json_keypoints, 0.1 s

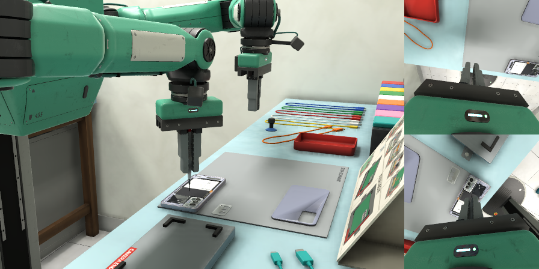R 486 -85 71, 0 0 -100, -75 -66 0, 8. L 521 199 132, -1 0 -100, -1 -100 0, 8. Base. Camera 807 -786 337, -38 89 -26, 92 39 0
{"right": {"points": [485.7, -85.1, 190.6, 496.7, -75.9, 70.6, 475.4, -94.7, 70.6]}, "left": {"points": [521.4, 198.4, 251.8, 520.5, 184.5, 131.7, 520.8, 212.8, 131.8]}, "base": [0.0, 0.0, 0.000]}

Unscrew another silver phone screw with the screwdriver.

{"right": {"points": [485.4, -85.1, 190.8, 495.3, -83.5, 70.8, 475.7, -87.6, 70.8]}, "left": {"points": [521.3, 198.2, 251.4, 520.4, 183.9, 131.4, 520.7, 213.0, 131.4]}}
